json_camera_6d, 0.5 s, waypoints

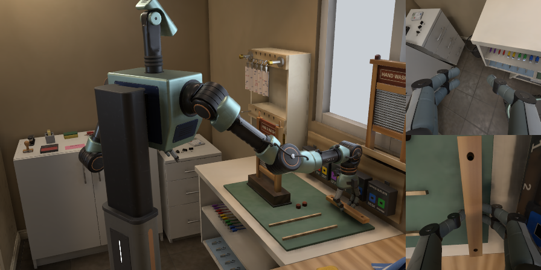R 570 284 1549, 7 95 31, 93 -17 31, 24, tips 0 -20 145, 12 21 146, -12 21 146. L -150 109 1978, 31 58 75, 60 50 -63, 49, tips 0 33 145, 12 -33 146, -12 -33 146. Base. Camera 803, -3 -95 -30
{"right": {"position": [0.570, 0.284, 1.549], "rotation": [-0.349, -0.272, 0.897, 0.935, -0.171, 0.312], "gripper": 0.024, "thumb": [0.000, -0.020, 0.145], "index": [0.012, 0.021, 0.146], "middle": [-0.012, 0.021, 0.146]}, "left": {"position": [-0.150, 0.109, 1.978], "rotation": [0.743, -0.641, 0.193, 0.595, 0.500, -0.630], "gripper": 0.049, "thumb": [0.000, 0.033, 0.145], "index": [0.012, -0.033, 0.146], "middle": [-0.012, -0.033, 0.146]}, "base": [0.000, 0.000, 0.000]}

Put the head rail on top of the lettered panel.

{"right": {"position": [0.508, 0.089, 1.532], "rotation": [-0.147, -0.451, 0.880, 0.977, -0.204, 0.058], "gripper": 0.009, "thumb": [0.000, 0.005, 0.133], "index": [0.012, 0.001, 0.139], "middle": [-0.012, 0.000, 0.139]}, "left": {"position": [-0.150, 0.109, 1.978], "rotation": [0.742, -0.642, 0.193, 0.595, 0.499, -0.630], "gripper": 0.049, "thumb": [0.000, 0.034, 0.145], "index": [0.012, -0.033, 0.146], "middle": [-0.012, -0.033, 0.146]}, "base": [0.000, 0.000, 0.000]}
